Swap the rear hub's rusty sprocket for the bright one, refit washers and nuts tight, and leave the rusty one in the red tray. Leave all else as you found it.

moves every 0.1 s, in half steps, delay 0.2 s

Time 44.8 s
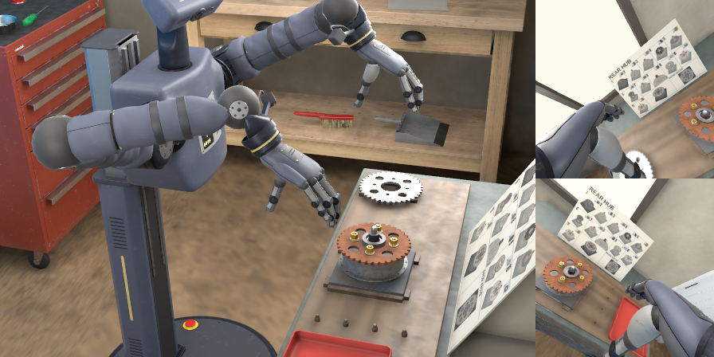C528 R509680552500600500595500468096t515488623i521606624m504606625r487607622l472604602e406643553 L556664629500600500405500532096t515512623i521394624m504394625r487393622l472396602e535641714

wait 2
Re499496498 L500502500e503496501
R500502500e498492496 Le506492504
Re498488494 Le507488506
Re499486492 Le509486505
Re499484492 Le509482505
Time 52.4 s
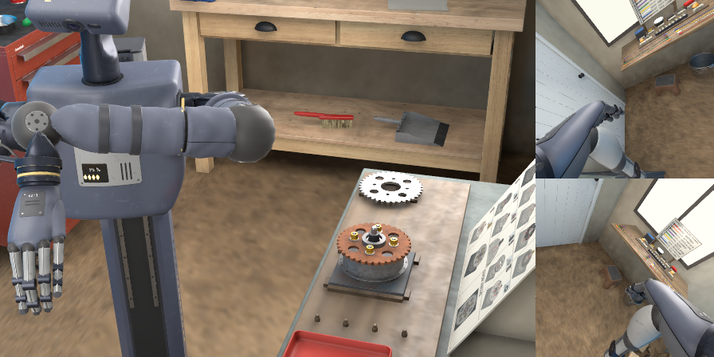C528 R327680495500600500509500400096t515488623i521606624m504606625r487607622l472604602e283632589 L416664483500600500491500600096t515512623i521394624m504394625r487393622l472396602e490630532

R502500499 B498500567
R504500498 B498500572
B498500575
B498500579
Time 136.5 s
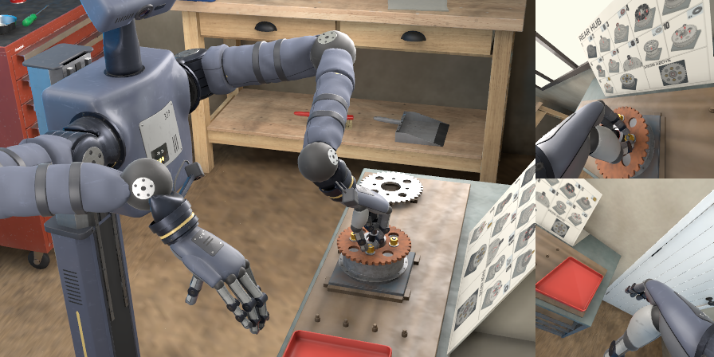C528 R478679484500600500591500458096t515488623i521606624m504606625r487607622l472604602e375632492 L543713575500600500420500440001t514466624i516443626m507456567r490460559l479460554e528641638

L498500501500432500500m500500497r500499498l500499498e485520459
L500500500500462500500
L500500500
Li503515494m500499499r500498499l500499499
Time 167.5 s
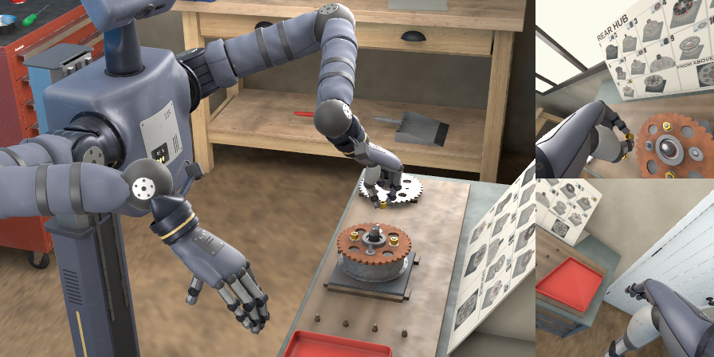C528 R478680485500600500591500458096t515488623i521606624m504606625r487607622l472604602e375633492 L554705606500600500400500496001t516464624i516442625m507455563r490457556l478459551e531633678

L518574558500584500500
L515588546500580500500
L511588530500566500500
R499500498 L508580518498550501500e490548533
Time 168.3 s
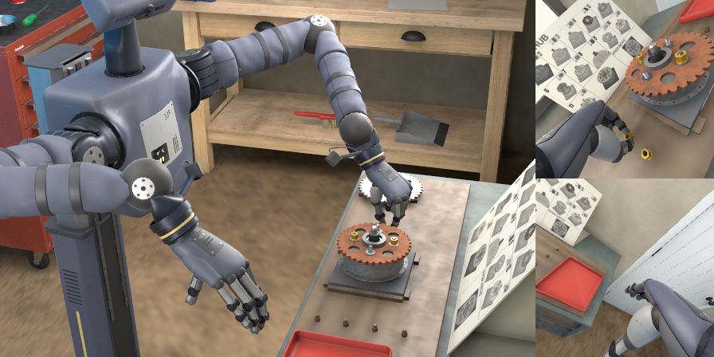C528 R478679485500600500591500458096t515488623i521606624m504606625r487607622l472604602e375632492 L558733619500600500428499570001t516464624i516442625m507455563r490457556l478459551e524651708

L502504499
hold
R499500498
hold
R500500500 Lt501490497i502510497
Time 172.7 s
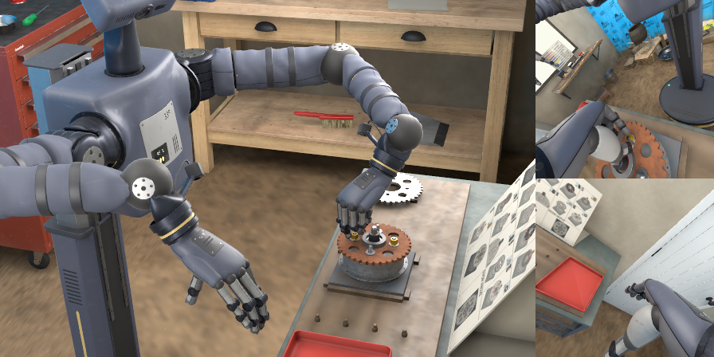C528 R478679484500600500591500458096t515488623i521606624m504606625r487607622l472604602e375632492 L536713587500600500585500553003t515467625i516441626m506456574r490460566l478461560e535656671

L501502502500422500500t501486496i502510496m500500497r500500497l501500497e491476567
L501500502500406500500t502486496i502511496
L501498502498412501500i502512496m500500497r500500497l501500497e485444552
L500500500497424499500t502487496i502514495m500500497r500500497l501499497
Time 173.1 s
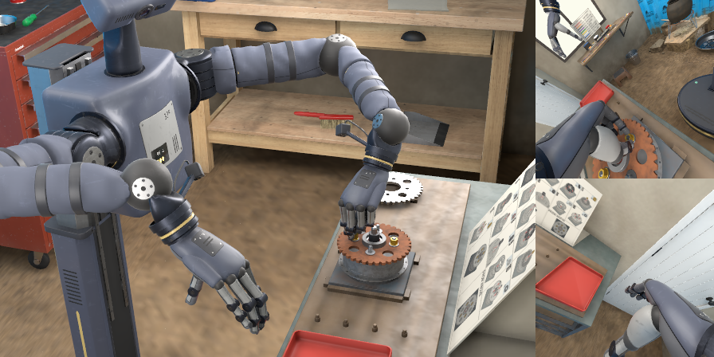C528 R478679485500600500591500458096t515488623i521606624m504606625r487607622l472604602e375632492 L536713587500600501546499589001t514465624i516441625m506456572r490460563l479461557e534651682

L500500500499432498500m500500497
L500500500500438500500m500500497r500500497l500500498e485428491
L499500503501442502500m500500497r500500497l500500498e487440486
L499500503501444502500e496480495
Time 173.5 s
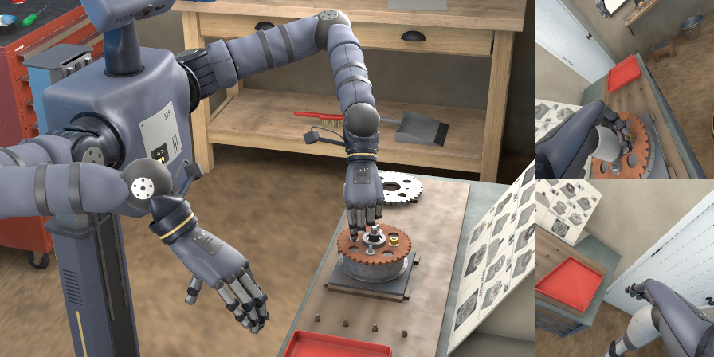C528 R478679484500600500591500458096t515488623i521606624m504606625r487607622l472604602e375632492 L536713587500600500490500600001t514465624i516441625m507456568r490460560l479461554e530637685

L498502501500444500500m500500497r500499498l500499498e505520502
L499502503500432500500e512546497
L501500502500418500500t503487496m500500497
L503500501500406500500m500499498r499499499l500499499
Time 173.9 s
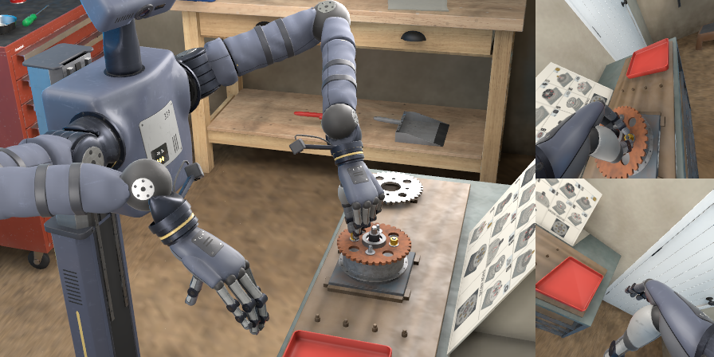C528 R478679484500600500591500458096t515488623i521606624m504606625r487607622l472604602e375632492 L536713587499600500446499584001t514464624i516441626m507456565r490459558l479460552e531638685

L499500498502398499500
L499502498502394499500e508498405
L500502500502392499500t502488496r500499499l500499499
L500500500502392499500
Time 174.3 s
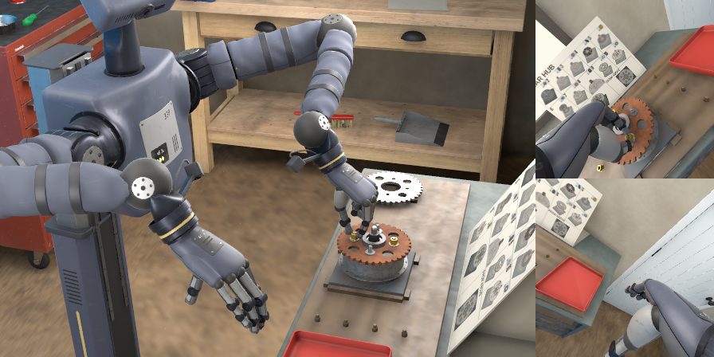C528 R478679484500600500591500458096t515488623i521606624m504606625r487607622l472604602e375632492 L536713587499600499403500524001t515464624i516441625m507455563r490459557l478459551e533640671

L500502500503392501500e494514403
L500502500503392501500e487506408
L498502501503392501500e482500416
L498502501503392501500e480502428
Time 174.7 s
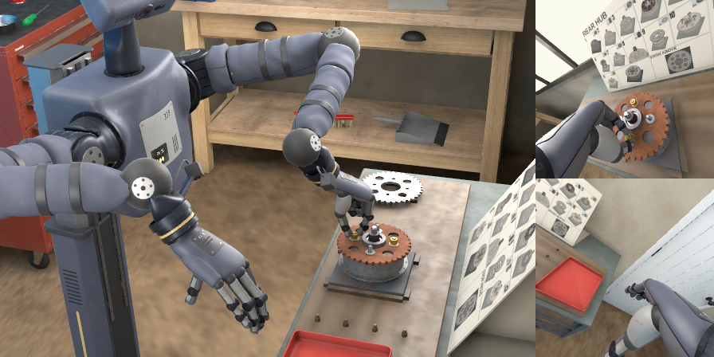C528 R478679484500600500591500458096t515488623i521606624m504606625r487607622l472604602e375632492 L536713587500600499410499456002t515465624i516442625m507455563r490458556l478458551e532642651

L498502501503392503500e476490434
L498502501503404503500e475478446
L498502501503426501500e472466455
L498502501501448502500e462444455
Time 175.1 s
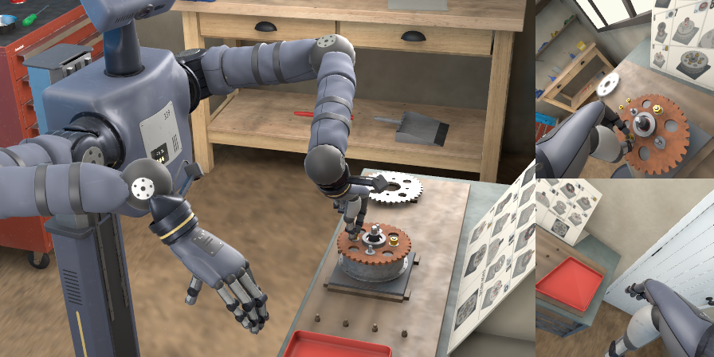C528 R478679484500600500591500458096t515488623i521606624m504606625r487607622l472604602e375632492 L536713587501600500472500404002t515465624i516442625m507455563r490458556l478458551e527639637

L500500500499472503500e470454471
L500500500501490502500
L500502500501498502500
hold
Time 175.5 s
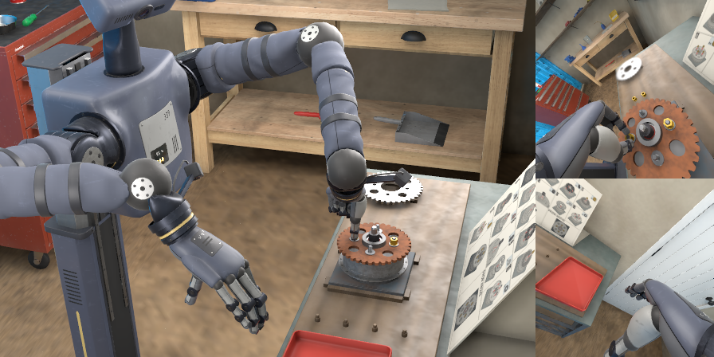C528 R478679484500600500591500458096t515488623i521606624m504606625r487607622l472604602e375632492 L536713587500600500490500400002t515465624i516442625m507455563r490458556l478458551e522631631

L500500500t501491497i501509497r500499500
L498496501t500498499i500502499r500499500
L500494500500508500500t500501500i500499500r500501500
L500496500500530500500t500502500i500498500r500501500
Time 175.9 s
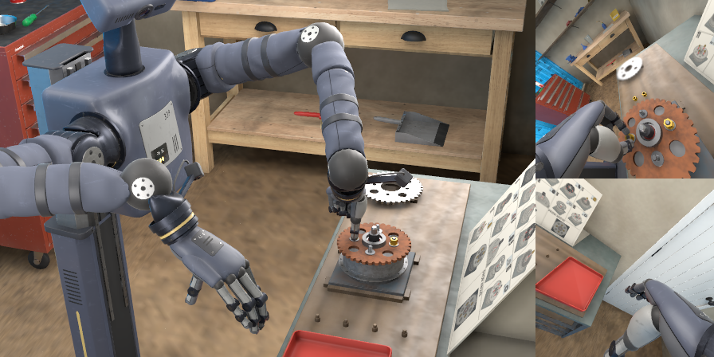C528 R478679484500600500591500458096t515488623i521606624m504606625r487607622l472604602e375632492 L536713587500600500490500401003t515466624i516441625m507455563r490457556l478458551e522631631

L500498500500556500500t500504500i500497500
L498500501500580500500i499496500e506480530
L498500501500596500500t500503500m500500502r500501502l500501501e520496548
L498500501500602500500m500499504r500501506l501502505e533512567
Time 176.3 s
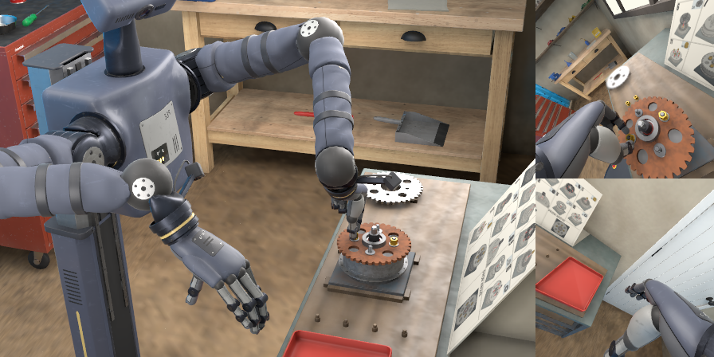C528 R478679484500600500591500458096t515488623i521606624m504606625r487607622l472604602e375632492 L536713587500600500453500412007t515469624i516438625m507455563r490458556l478458551e522628635

L501500502498602501500i500499500m500501507l500502504e532514576
L503500501498602501500m500501504l501502504
L500500500500602500500m499501506r500500502l500501504
L498500501500602500500m500501504r500500502e509488587
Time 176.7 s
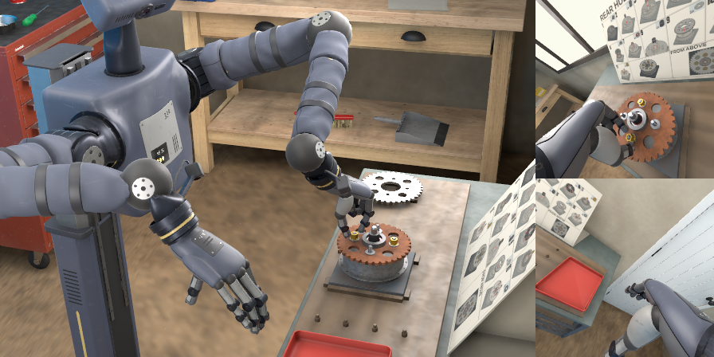C528 R478679484500600500591500458096t515488623i521606624m504606625r487607622l472604602e375632492 L536713587499600500405499470009t515470624i515436625m507456569r490459562l478460555e528629650

L500500500498602501500r500500502
L502500499498602501500m500500502r500500502l501500502e504504596
L503500501498600501500r500500502
L503500501498594501500e495504571
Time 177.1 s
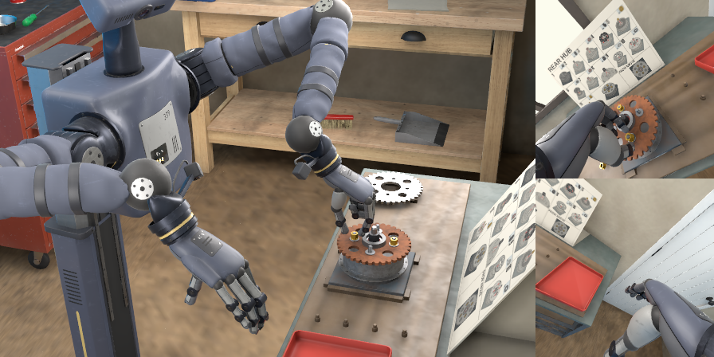C528 R478679484500600500591500458096t515488623i521606624m504606625r487607622l472604602e375633492 L536713587499600501415499553009t515470624i515436625m507457573r490459564l479461559e530628669

L501500502500588500500
L500500500498574501500e490486528
L502500499498558501500
L504498498498550501500e502510514
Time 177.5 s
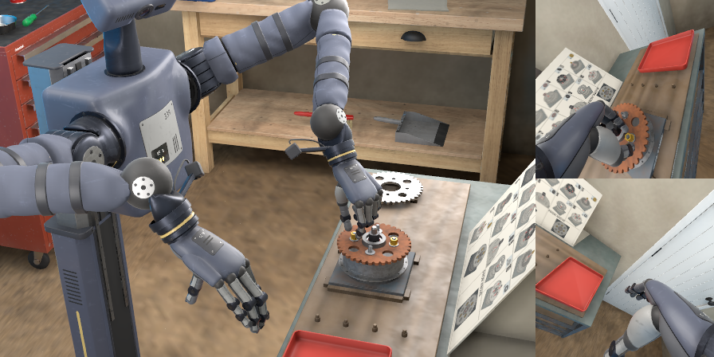C528 R478679484500600500591500458096t515488623i521606624m504606625r487607622l472604602e375633492 L535713587500600501461499592009t515470624i515436625m506457574r490459565l479461560e528627681

L504498498500550500500e514548527
L503502501500554500500e520582533
L502502504500560500500e520598526
L501500502498562501500e516600513
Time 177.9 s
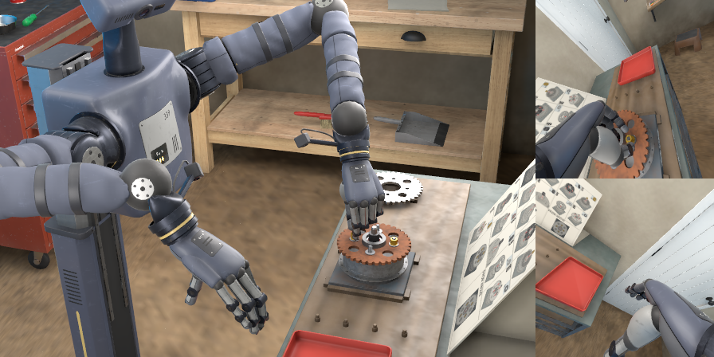C528 R478679484500600500591500458096t515488623i521606624m504606625r487607622l472604602e375632492 L536713587500600501494499600009t515470624i515436625m506457574r490459565l479461560e530636685

L500500500498570501500e514596492
L500502500500588500500
L500502500500594500500
L501500497500584500500
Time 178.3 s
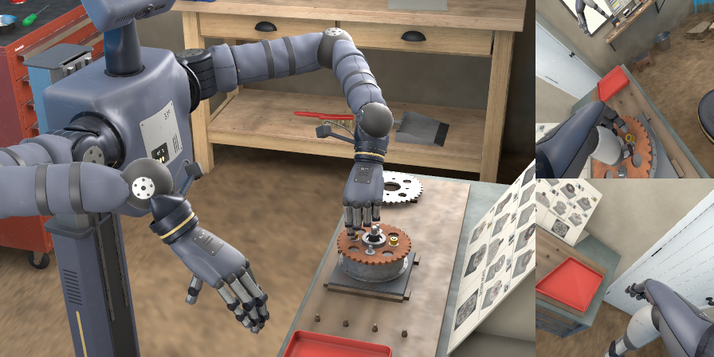C528 R478679485500600500591500458096t515488623i521606624m504606625r487607622l472604602e375632492 L536713587500600500547500588009t515470624i515436625m506457574r490459565l479461560e534655683

L499498498500566500500
L500498500499544498500
L500500500499526498500e501494478
hold
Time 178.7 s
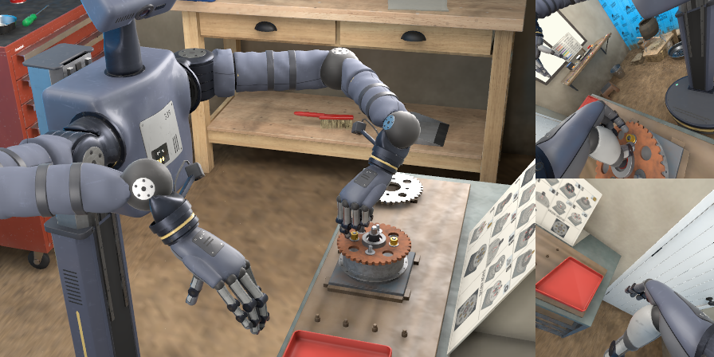C528 R478680484500600500591500458096t515488623i521606624m504606625r487607622l472604602e375632492 L536712587500600499585501553009t515470624i515436625m506457574r490459565l479461560e535660672

hold
hold
hold
L500504500t500496500i500505500
L500506500
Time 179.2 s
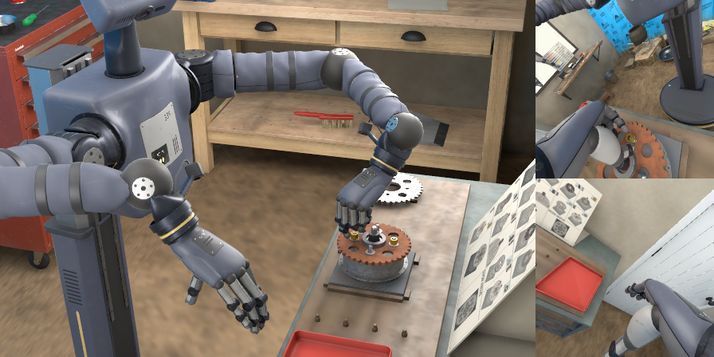C528 R478679484500600500591500458096t515488623i521606624m504606625r487607622l472604602e375633492 L536713587500600500586500551009t515470624i515436625m506457574r490459565l479461560e535659671

Lt500496500i500505500
L501502502500494500500t500501500i500505500
L500500500500472500500t501498499i501503499
L500500500502446499500t501492498i501508497m500500499r500500499l500500499
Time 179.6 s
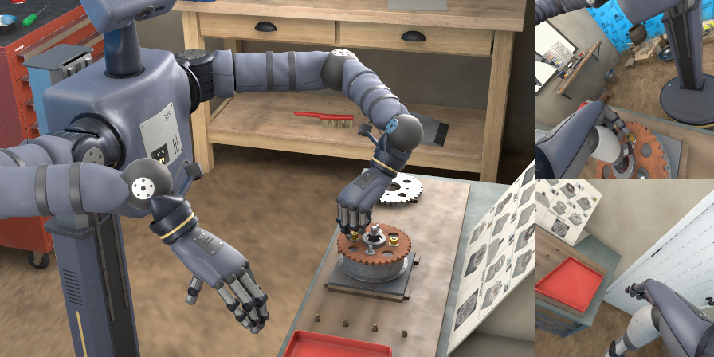C528 R478679484500600500591500458096t515488623i521606624m504606625r487607622l472604602e375633492 L536713587500600500584500555004t515468624i516441626m506457574r490459565l479461560e535659671

L502500504502422499500t502486496i502512495m500500497r500500497l500500497
L502500504500406500500t502486496i502513495l501500497e488464570
L499500503498410501500t502487496i502514495m500500497r500500497e487448557
L499500503497420499500m500500497r500500497l501499497
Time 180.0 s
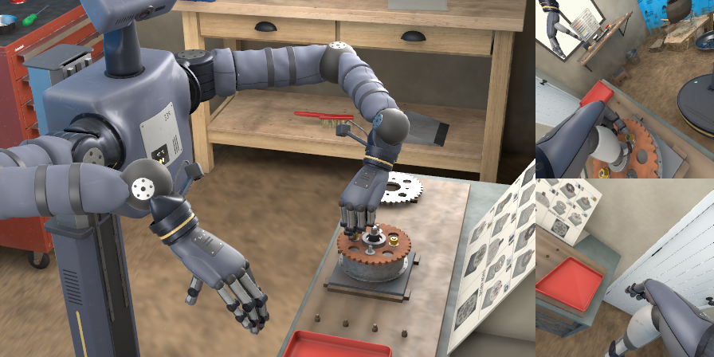C528 R478679484500600500591500458096t515488623i521606624m504606625r487607622l472604602e375633492 L536714587500600501546499589002t515465624i516441625m506456571r490459563l479461557e534655683

L499500503500428500500m500500497
L498500501500434500500m500500497r500500497e492450506
L498500501500436500500m500500497r500499497l500500498e492444492
L499500503500438500500
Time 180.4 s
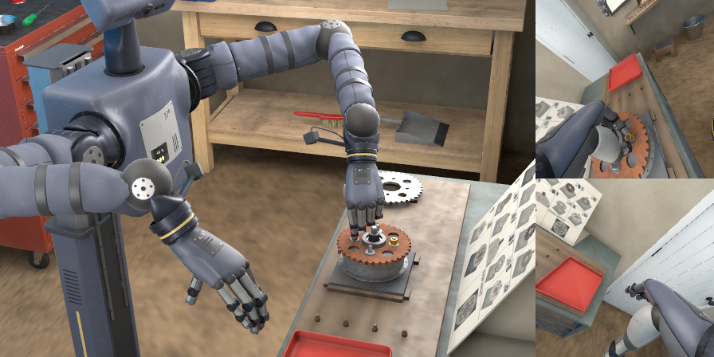C528 R478680484500600500591500458096t515488623i521606624m504606625r487607622l472604602e375632492 L536714587500600501492499600001t515465624i516442625m507456568r490459560l479460554e532645688

L498500501500436500500m500500497r499499498l500500498
L498500501502428499500
L498500501501422497500e507494460
L499500498501412497500m500499498r500499499l500499499
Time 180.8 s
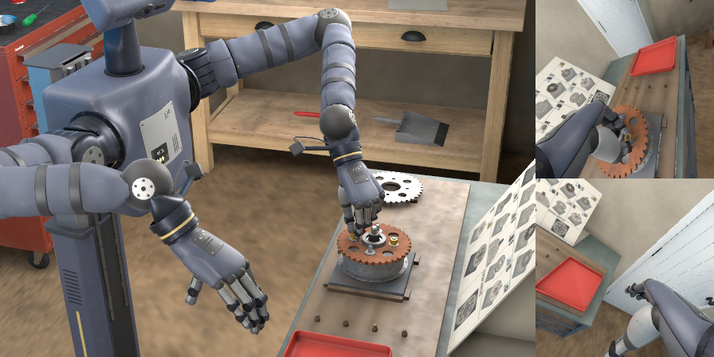C528 R478680484500600500591500458096t515488623i521606624m504606625r487607622l472604602e375632492 L536713587499600500446499584001t514465624i516441625m507456565r490458557l479460552e531640685

L499500498502400499500
L499500498502394499500e506498402
L500500500502392499500
L500500500502392499500e495508396
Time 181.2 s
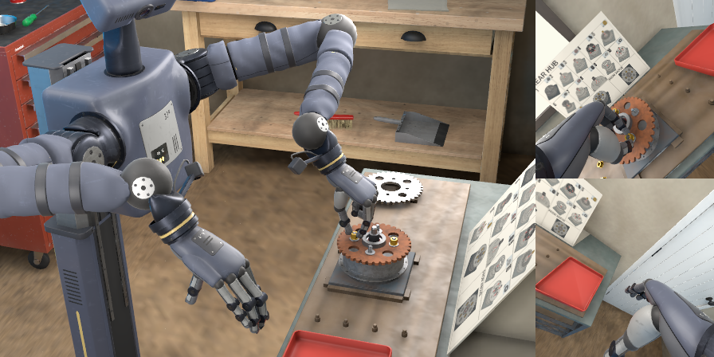C528 R478679485500600500591500458096t515488623i521606624m504606625r487607622l472604602e375632492 L536713587499600499404499528002t514465624i516442625m507455563r490458557l478459551e533640669

L498502501504392498500
L498502501504392498500e483500407
L499500498503392501500e480496422
L499500498503394501500e479498431
